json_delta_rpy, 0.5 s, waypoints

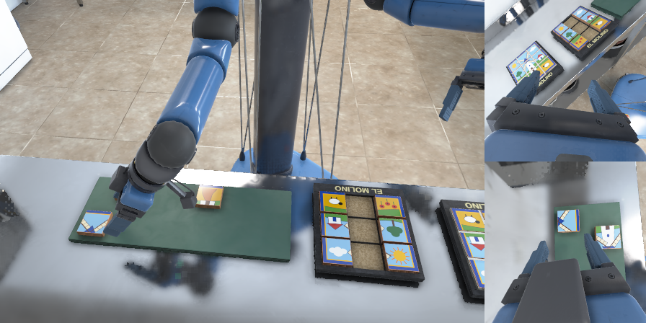R 430 -525 70, -15 -58 -80, -97 24 0, 72. L 452 212 154, 50 -57 -66, -87 -33 -37, 94. Base. Camera 890 -389 642, -67 17 -73, 26 97 -1

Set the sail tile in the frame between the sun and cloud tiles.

{"right": {"position": {"x": -23.8, "y": -53.4, "z": -12.4}, "rotation": {"roll": -0.8, "pitch": 0.1, "yaw": -8.6}}, "left": {"position": {"x": 0.0, "y": 0.1, "z": -0.1}}, "base": {"forward": 0.0, "left": -0.1, "turn_left": 0.0}}
